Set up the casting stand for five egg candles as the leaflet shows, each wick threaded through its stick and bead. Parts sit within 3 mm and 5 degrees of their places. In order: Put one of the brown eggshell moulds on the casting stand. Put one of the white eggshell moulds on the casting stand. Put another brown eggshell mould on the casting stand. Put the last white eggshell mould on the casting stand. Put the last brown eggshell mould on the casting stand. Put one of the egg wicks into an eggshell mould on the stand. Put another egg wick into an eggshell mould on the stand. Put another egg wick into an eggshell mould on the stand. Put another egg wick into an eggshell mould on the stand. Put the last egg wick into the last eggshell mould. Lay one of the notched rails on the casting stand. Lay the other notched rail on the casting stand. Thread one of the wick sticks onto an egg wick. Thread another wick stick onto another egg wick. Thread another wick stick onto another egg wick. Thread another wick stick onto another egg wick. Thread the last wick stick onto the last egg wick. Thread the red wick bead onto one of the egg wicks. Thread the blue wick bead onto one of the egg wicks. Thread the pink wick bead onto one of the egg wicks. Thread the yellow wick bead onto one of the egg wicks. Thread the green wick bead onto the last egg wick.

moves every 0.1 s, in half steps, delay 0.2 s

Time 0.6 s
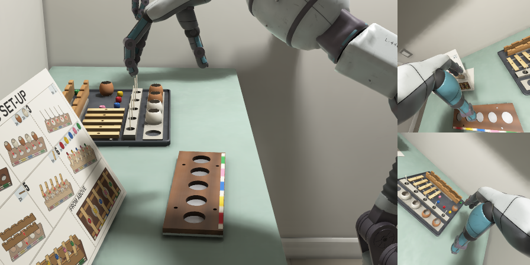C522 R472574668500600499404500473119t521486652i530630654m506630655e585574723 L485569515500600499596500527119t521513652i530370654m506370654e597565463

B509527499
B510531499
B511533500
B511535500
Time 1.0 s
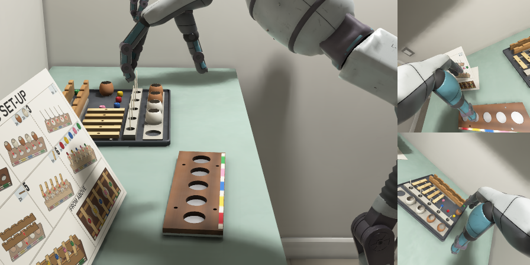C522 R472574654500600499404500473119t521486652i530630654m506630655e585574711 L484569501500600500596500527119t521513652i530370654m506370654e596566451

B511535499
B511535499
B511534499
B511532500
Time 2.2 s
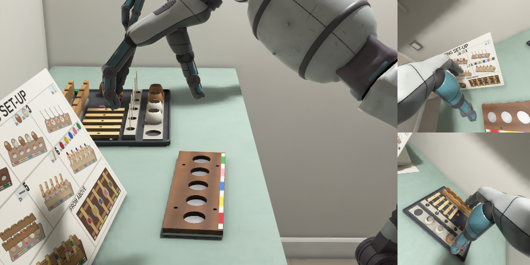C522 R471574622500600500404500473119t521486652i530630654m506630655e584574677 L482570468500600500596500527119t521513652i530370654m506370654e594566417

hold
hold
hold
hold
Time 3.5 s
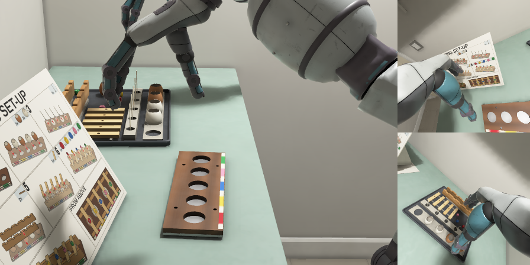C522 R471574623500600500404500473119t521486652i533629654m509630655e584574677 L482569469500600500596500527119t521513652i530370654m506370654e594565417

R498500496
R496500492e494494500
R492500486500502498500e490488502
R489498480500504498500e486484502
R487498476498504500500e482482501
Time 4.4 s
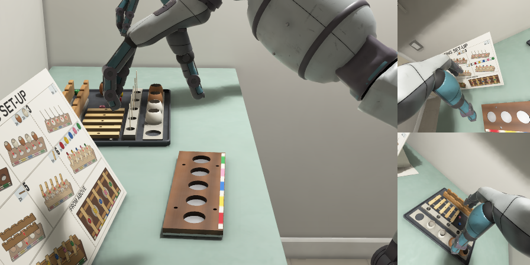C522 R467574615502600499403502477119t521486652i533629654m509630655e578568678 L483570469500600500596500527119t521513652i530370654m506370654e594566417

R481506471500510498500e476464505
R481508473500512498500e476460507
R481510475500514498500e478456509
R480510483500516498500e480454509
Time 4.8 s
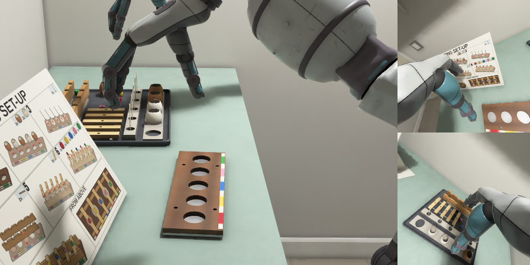C522 R463575608505600499401504485119t521486652i533629654m509630655e571560678 L483570469500600500596500527119t521513652i530370654m506370654e594566417

R482512489500516500500e482452511
R482516497500518500500e484450514
R484520506502520500500e486450514
R484518516502522500500e490448514
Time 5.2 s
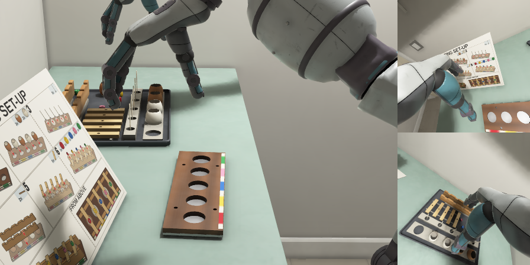C522 R458579606506600500400506500119t521486652i533629654m509630655e567550680 L483570469500600500596500527119t521513652i530370654m506370654e594566417

R483520524500522500500e494448514
R485520532500522502500e498450516
R487522540502524502500e500452516
R489522546502526502500e502454516
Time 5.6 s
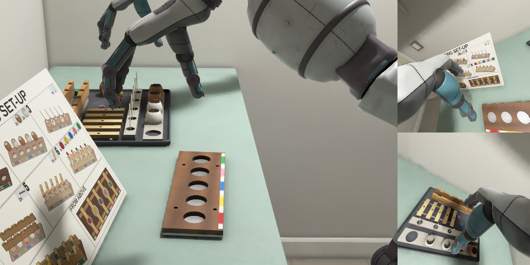C522 R455583611506600500401506515119t521486652i533629654m509630655e565538683 L482569469500600500596500527119t521513652i530370654m506370654e594565417

R488520552502524502500e504456516
R492522556502524502500e508460516
R496520558502524504500e510464516
R496516560500522504500e512466516
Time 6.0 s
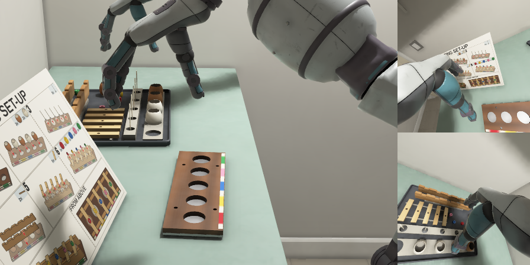C522 R453588622505600500406505533119t521486652i533629654m509630655e565529686 L483570469500600500596500527119t521513652i530370654m506370654e594566417

R498518560500522502500e512470514
R498516556502520504500e512474512
R500514552502518504500e512478512
R503514548500516502500e510482510
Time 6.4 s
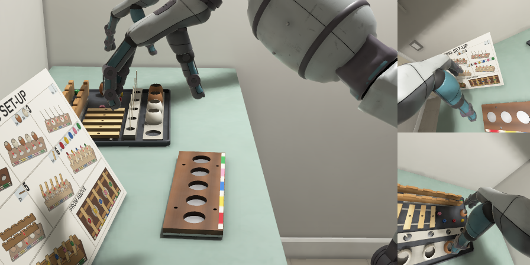C522 R452592635502600500413502549119t521486652i533629654m509630655e568522690 L482569469500600500596500527119t521513652i530370654m506370654e594565417

R503512540500514502500e508484508
R501506534500512504500e510486508
R503508528502508502500e508492506
R503504518502506500500e504494504
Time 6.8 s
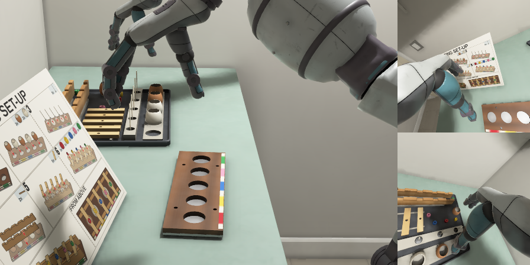C522 R453594644500600500419501558119t521486652i533629654m509630655e570519692 L482569469500600500596500527119t521513652i530370654m506370654e594565417

R502502508500504500500
R500502502
hold
hold
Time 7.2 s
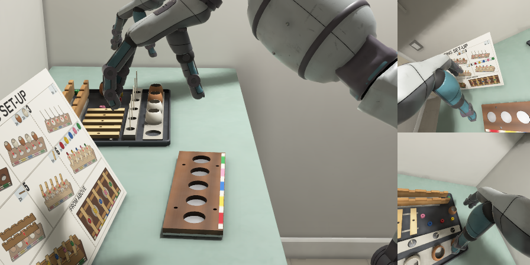C522 R453595647500600500420500561119t521486652i533629654m509630655e571518692 L482569469500600500596500527119t521513652i530370654m506370654e594566417

hold
R498496502t500501500i501496501m500498500 L502496500t500499500i500501500m500502500
R494494504t500505501i501492501m500495500 L502492498500502500500t500495501i500505501m500505500
R486496508t500508501i500490501m500492500 L506492492500506500500t500492501i500508501m500508500
R476502513t500510501i500490500m500490500 L512496484500512500500t500490501i500509501m500510500
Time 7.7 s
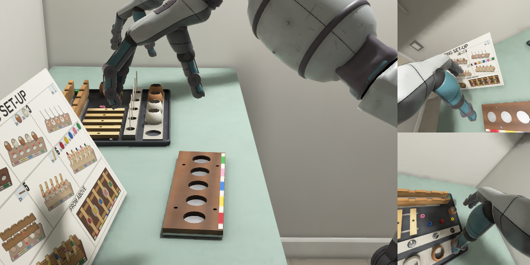C522 R453594647500600500420500560118t521488652i534625655m509628654e571518692 L483568469500600500597500526119t522512652i530373654m506372654e594565417

R461512521t500510501i500490500m500489500 L519500477500518500500t500490500i500510500m500511500
R451520527t500510500i500490500m500489500 L523506471500522500500t500490500i500510500m500511500
R445530530t500511500i500490500m500489500 L531516463502528500500t500490500i500510500m500511500
R443538532t500511500i500489500m500489500 L535524459502532500500t500489500i500510500m500511500
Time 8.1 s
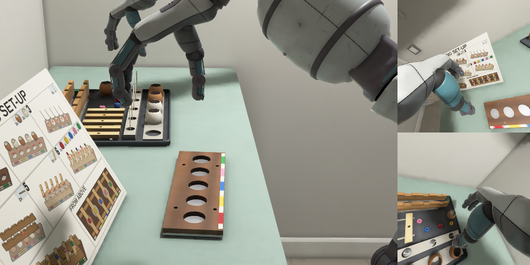C522 R445597651501600500420501560091t522501654i534611655m509615654e567520689 L487568464500600499599501514092t522499653i530386655m506386654e600565412

R449536528t500510500i500489500m500489500 L537530455502534500500t500489500i500510500m500511500
R459528523t500510500i500490500m501490500 L539530455502536498500t500489500i500510500m500511500
R471518517t500509500i500496500m501495500 L539530455502536498500t500490500i500510500m500511500
R484512512t500508500i500497500m500495500 L539532453502534500500t500491500i500511500m500511500
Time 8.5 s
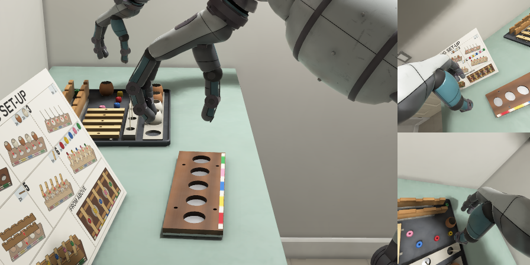C522 R434604657501600500420501560065t522514653i534597655m509601655e560523683 L495574455500600500599500488066t522485653i530399655m506400655e613566403

R494506504t500502500m500495500 L539534455500534500500t500491500i500511500m500510500
Rt500498500m500499500e498494498 L539532455500536500500t500491500i500511500m500510500
Rt500503499i500497499m500498499 L537532453502536500500t500491500i500511500m500511500
Rt500501500i500499500m500499500 L537532453502534498500t500490500i500507500m500505500
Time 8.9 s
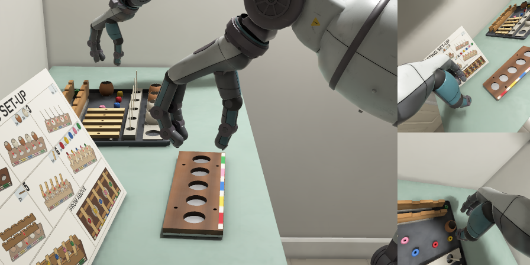C522 R432606659500600500420500560055t522519654i534595655m509595655e559524682 L503581446499600499592500462041t522474653i530413655m506413655e626565396

Rt500502500i500499500 L539536455502534498500t500491500i500505500m500505500
Ri500501500 L537532455502536498500t500496499i500506499m500503499
L537530457500536498500t500501500i500502500m500501500
L539532455500534498500t500499500m500501500
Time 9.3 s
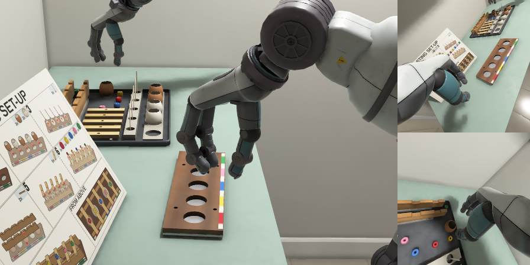C522 R432605659500600500420500560052t522521653i534594655m509594654e559523682 L512589434499600500577500436021t522464653i530423655m506421654e636563391

L539532455500534498500t500495499i500503499m500501500
L537530455500536500500t501487497i500508498m500504499
L535530459500534498500t500501500i500499500m499500500
L531528463500528498500t499503501m500499500
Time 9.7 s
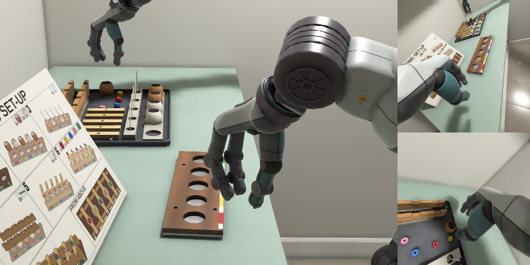C522 R432605659500600500420500560053t522521653i534594654m509594654e559523682 L520595426499600500560501420014t522459652i530426654m506423654e642562389

L525522471500524498500
L521518477500520498500
L512512484500512498500
L508508490500506498500
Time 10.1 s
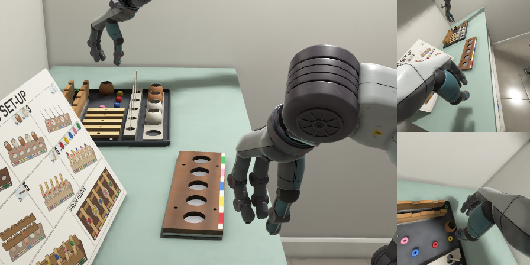C522 R432605659500600500420500560053t522521653i534594654m509594654e559523682 L526600419499600500543501410020t521462653i530422655m506422654e644562388

hold
hold
hold
hold
hold
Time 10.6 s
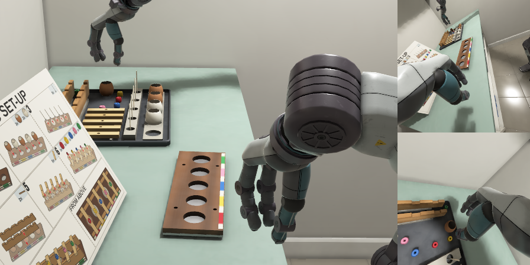C522 R432605659500600500420500560053t522521653i534594654m509594654e559523682 L527601418500600500541500409020t521462653i530422655m506422654e644562388

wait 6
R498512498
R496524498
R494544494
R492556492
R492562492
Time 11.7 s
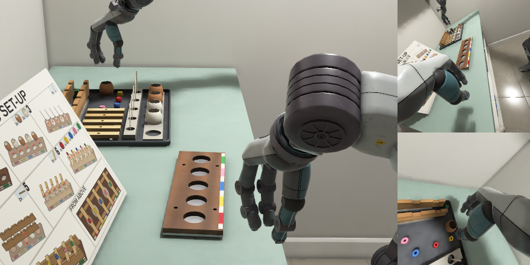C522 R431609658500600500420500561053t522521653i534594654m509594654e558526680 L527601418500600500541500409020t521462653i530422655m506422654e644562388

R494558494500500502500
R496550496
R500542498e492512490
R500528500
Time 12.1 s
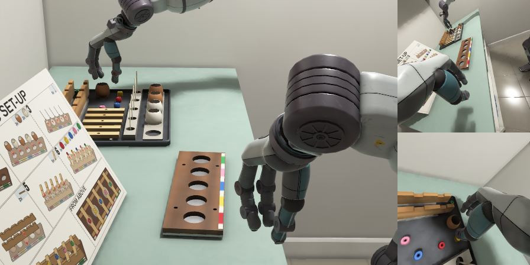C522 R430622657500600500420500560052t522521653i534594654m509594654e555531676 L527601418500600500541500409020t521462653i530422655m506422654e644562388

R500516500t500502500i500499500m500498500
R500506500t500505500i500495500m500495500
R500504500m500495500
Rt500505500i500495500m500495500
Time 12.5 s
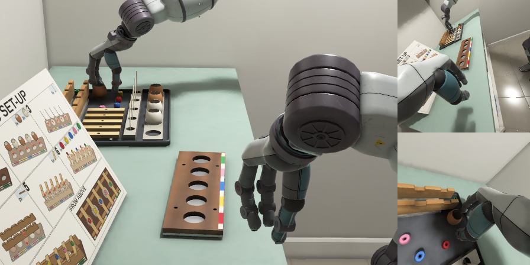C522 R429627657499600500420500560051t522522653i534593654m509593654e554532675 L527601418500600500541500409020t521462653i530422655m506422654e644562388

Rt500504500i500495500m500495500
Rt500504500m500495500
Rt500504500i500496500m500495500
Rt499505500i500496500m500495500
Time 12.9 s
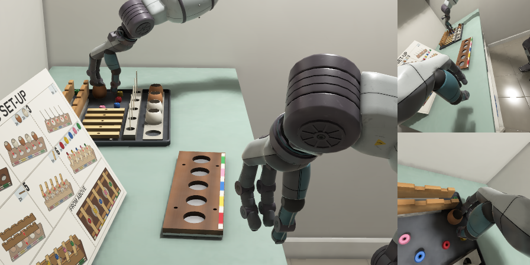C522 R429628657499600500420500560038t522528653i534586654m509586654e554532675 L527601418500600500541500409020t521462653i530422655m506422654e644562388

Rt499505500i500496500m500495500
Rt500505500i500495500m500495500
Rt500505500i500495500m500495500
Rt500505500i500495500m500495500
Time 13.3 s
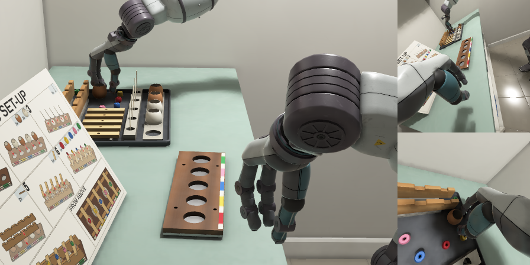C522 R429628657499600500420500560027t521533653i534582654m509580655e554532675 L527601418500600500541500409020t521462653i530422655m506422654e644562388

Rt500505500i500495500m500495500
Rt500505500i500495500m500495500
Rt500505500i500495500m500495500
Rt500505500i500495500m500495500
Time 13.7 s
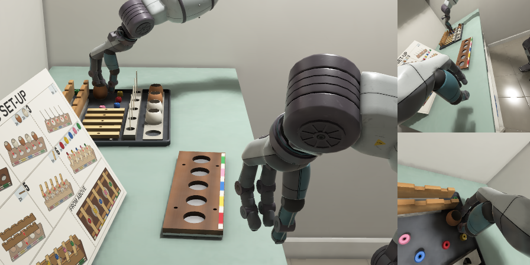C522 R429628657499600500420500560015t522539653i534575655m509574655e554532675 L527601418500600500541500409020t521462653i530422655m506422654e644562388

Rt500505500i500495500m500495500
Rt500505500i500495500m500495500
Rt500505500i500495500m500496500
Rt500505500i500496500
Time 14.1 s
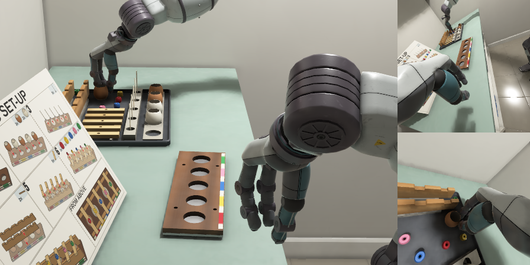C522 R429628657499600500420500560002t522545654i534569655m509568655e554532675 L527601418500600500541500409020t521462653i530422655m506422654e644562388

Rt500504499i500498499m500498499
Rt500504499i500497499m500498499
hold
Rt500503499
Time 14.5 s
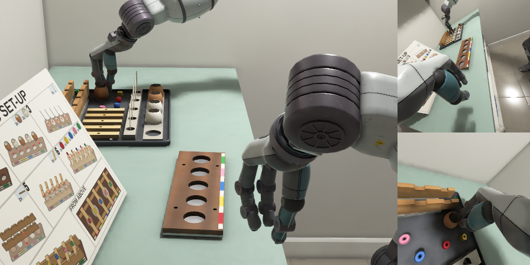C522 R429628657499600500420500560000t522550653i534565654m509564654e554532675 L527601418500600500541500409020t521462653i530422655m506422654e644562388

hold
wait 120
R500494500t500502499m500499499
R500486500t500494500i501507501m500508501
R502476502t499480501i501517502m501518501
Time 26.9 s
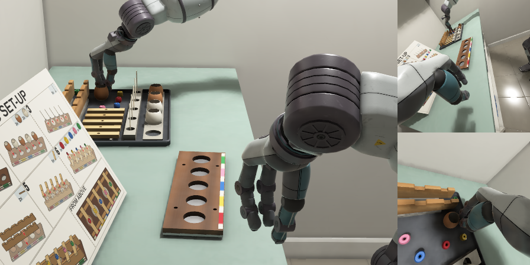C522 R429628657499600500420500560000t522551653i534564654m509564654e554532675 L527601418500600500541500409020t521462653i530422655m506422654e644562388

R502470502t500474501i500526501m500529501
R502466502t500477500i499518500m499521500
R502468502t500488499i499514498m499512499
R502474500500506500500i499507499
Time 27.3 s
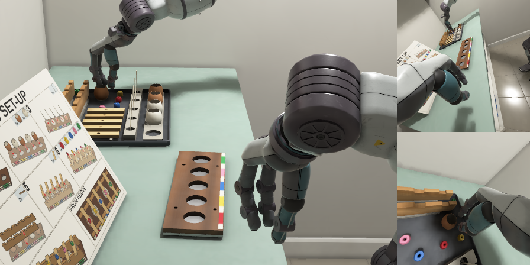C522 R430622657499600500420499560036t521530654i535585656m510587655e556530677 L527601418500600500541500409020t521462653i530422655m506422654e644562388

R500480494500514500500
R498488486500524500500m500501500
R499496480500532498500e475500473
R499500480500536498500e471502467
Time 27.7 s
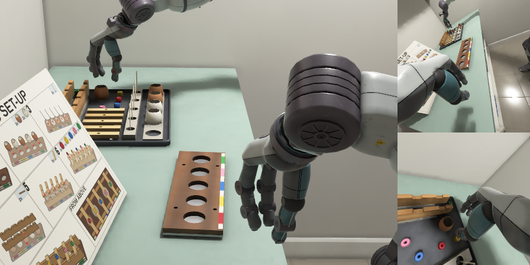C522 R430617656499600500425499566051t521522653i533594655m509594654e555529677 L527601418500600500541500409020t521462653i530422655m506422654e644562388

R499498480500536500500e471506465
R499498480500536500500e471508463
R501502480502536498500e469510459
R501504480502536498500e469510457
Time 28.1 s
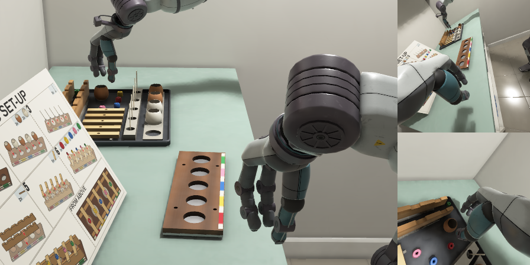C522 R430616652499600499445500584052t521522653i533594655m509594654e549530670 L527601418500600500541500409020t521462653i530422655m506422654e644562388

R499500480500534500500
R498498484500526500500
R500500490502518498500
hold
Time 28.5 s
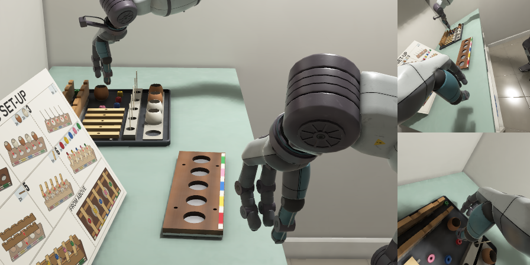C522 R430616648499600499468500595052t521522653i533594655m509594654e544532662 L527601418500600500541500409020t521462653i530422655m506422654e644562388

hold
hold
hold
R494508500
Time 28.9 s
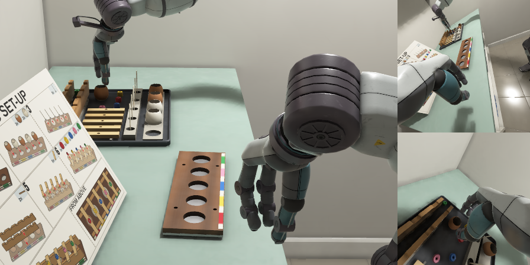C522 R430616647499600500474500596052t521522653i533594655m509594654e542532660 L527601418500600500541500409020t521462653i530422655m506422654e644562388

R488516500
R486528500
R488536500
R494538500500500500500
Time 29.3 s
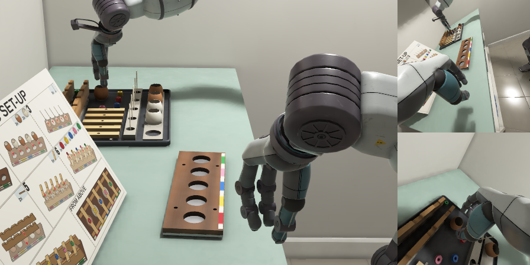C522 R428620647500600500473500596052t521522653i533594655m509594654e541534657 L527601418500600500541500409020t521462653i530422655m506422654e644562388

R498534500
R500522502
R500512500t500502500i500498500m500498500
R500506498500500500500t500505500i500495500m500495500
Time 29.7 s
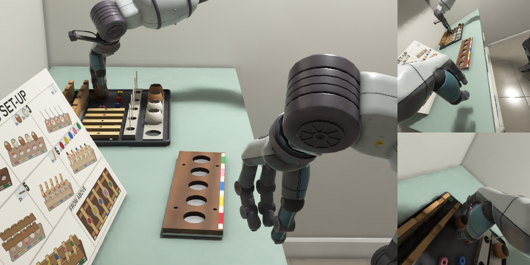C522 R427627647500600500474500596052t521522653i533594655m509594654e540538654 L527601418500600500541500409020t521462653i530422655m506422654e644562388

hold
R500502500t500504500i500495500m500495500
Rt500504500i500495500m500495500
Ri500495500m500495500
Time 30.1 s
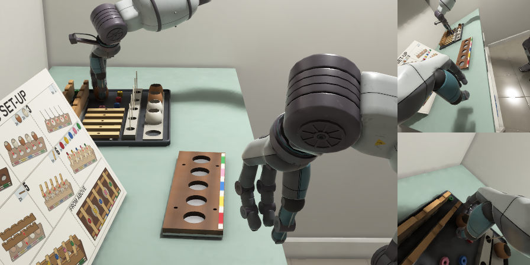C522 R427628647500600500474500596042t522526653i533589655m509589654e540538654 L527601418500600500541500409020t521462653i530422655m506422654e644562388

Rt500503500i500495500m500495500
Rt500499500i500495500m500501500
Rt500503499i500499499m500499499
Rt500504499
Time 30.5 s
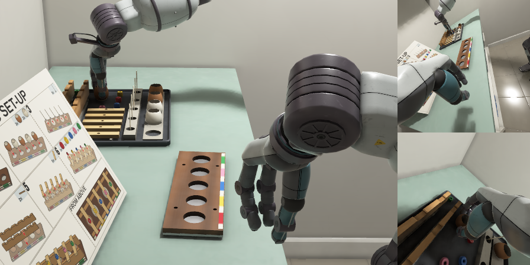C522 R427628647500600500474500596038t521526653i534583655m509586655e540538654 L527601418500600500541500409020t521462653i530422655m506422654e644562388

Rt500506499m500497499
Ri500498500m500498500
R500494500
R500486500
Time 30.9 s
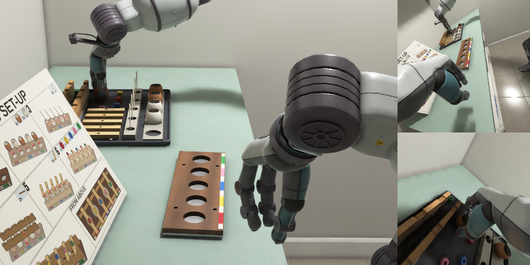C522 R427628647500600500474500596036t521528653i534585654m509585654e540538654 L527601418500600500541500409020t521462653i530422655m506422654e644562388

R500476500
R500468500e500480510
R500462502e500476512
R500460502
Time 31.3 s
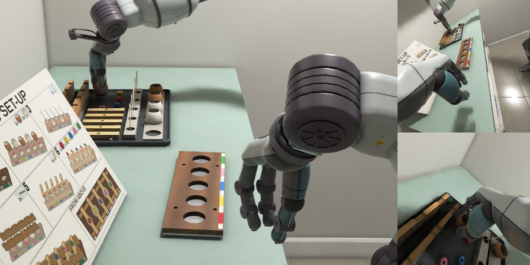C522 R427623647500600500473500596036t521528653i534585655m509586655e540536655 L527601418500600500541500409020t521462653i530422655m506422654e644562388

R502464500
R500466500
R498472500
R500482500t501504500
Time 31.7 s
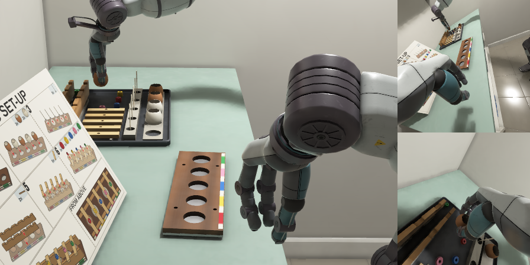C522 R427615647500600500473500596036t521528653i534585655m509586655e541532658 L527601418500600500541500409020t521462653i530422655m506422654e644562388

R500492500
hold
hold
hold
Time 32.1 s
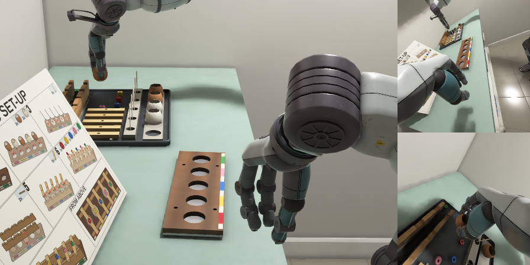C522 R427612647500600500473500596036t522528653i534585655m509585655e541531658 L527601418500600500541500409020t521462653i530422655m506422654e644562388

hold
R502494496
R502490492
R503486480500496500500
R505488464500492500500
R508486444500488500500
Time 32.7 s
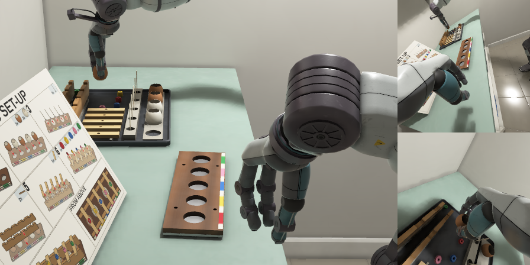C522 R427610645500600500472500596036t522528653i534585655m509585655e541530659 L527601418500600500541500409020t521462653i530422655m506422654e644562388

R510488428500486500500e496492496
R513494410500484500500e492492490
R515498398500480500500e490498484
R517504392500478498500e489506478
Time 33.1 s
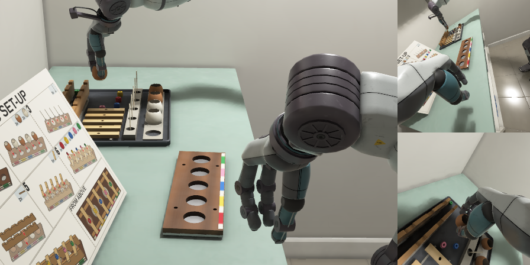C522 R429608633499600500464500593036t522528653i534585655m509585655e540529658 L527601418500600500541500409020t521462653i530422655m506422654e644562388

R517504390500478498500e485506474
R517508388498478498500e483508469
R515504388498478500500e483506467
R515500388498478500500e483504463
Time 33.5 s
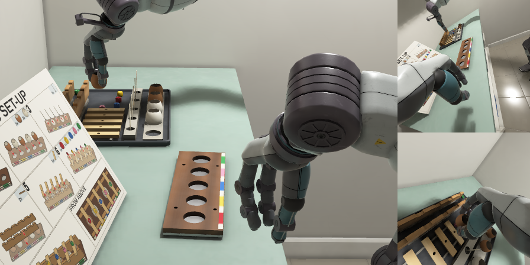C522 R433609609500600500450500586036t522528653i534585655m509585655e537531652 L527601418500600500541500409020t521462653i530422655m506422654e644562388

R517506390500480500500e481508459
R519508391500480500500e479510457
R517504390500478500500e481508455
R517500392498478500500e483504455
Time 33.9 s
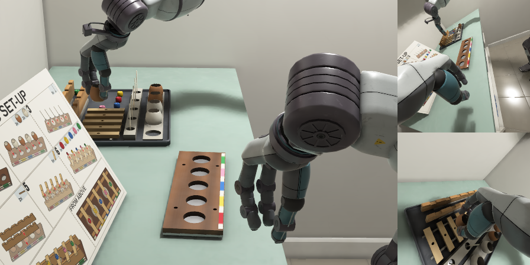C522 R437610585500600500436500577036t522528653i534585655m509585655e533532644 L527601418500600500541500409020t521462653i530422655m506422654e644562388

R523504393498478500500e483506455
R533508397500480498500e485510458
R539504399500480500500e487508460
R545498401498480500500e491504466
